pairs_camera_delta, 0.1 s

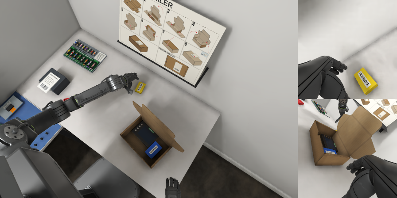R 87 416 890, 2 20 98, 8 -98 20, 78, tips 12 -6 105, 18 85 106, 3 85 105, -11 85 102, -24 84 88. L -91 -81 1130, 11 40 91, -45 84 -32, 81, tips 12 12 103, 17 -89 104, 3 -90 104, -10 -92 101, -24 -89 85. Base. Camera 1112, 0 -37 -93

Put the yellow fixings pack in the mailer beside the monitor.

R: position x=+0 y=+0 z=+0 thumb thumb_x=+0 thumb_y=+0 thumb_z=+0 index index_x=+0 index_y=+0 index_z=+0 middle middle_x=+0 middle_y=+0 middle_z=+0 ring ring_x=+0 ring_y=+0 ring_z=+0 little little_x=+0 little_y=+0 little_z=+0 | L: position x=+41 y=-8 z=+37 rotation rx=-0.4 ry=-1.5 rz=-1.6 thumb thumb_x=+0 thumb_y=+0 thumb_z=-1 index index_x=+0 index_y=-2 index_z=-1 ring ring_x=+0 ring_y=+1 ring_z=+0 little little_x=+0 little_y=+0 little_z=+0 | base forward=+0 left=+0 turn_left=+0.0
